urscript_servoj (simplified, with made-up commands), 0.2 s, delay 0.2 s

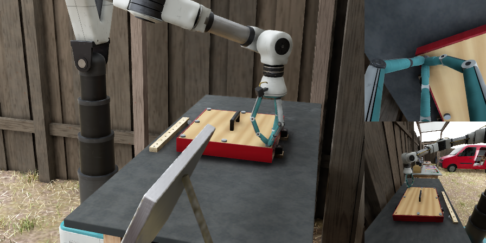R joints 80 21 -104 62 90 -71 -91, 703 -163 74, 0 0 -100, -68 73 0, 0, tips 0 -7 199, 3 2 196, -7 5 199. Torso joints 484. Base. Camera 883 -1418 521, -33 90 -30, 94 34 0
servoj([1.4022, 0.3684, -1.8065, 1.0796, 1.5645, -1.2334, -1.5912])
rq_move(255)
set_thumb([0.000, -0.007, 0.199])
set_index([0.003, 0.002, 0.196])
set_middle([-0.007, 0.005, 0.199])
set_torso([0.484])
set_base([0.000, 0.000, 0.0000])

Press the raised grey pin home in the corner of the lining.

servoj([1.4181, 0.3762, -1.8204, 1.1010, 1.5772, -1.2330, -1.5808])
set_thumb([0.000, 0.000, 0.196])
set_index([-0.001, -0.001, 0.194])
set_middle([0.004, -0.002, 0.194])
set_torso([0.485])
set_base([0.000, 0.000, -0.0001])
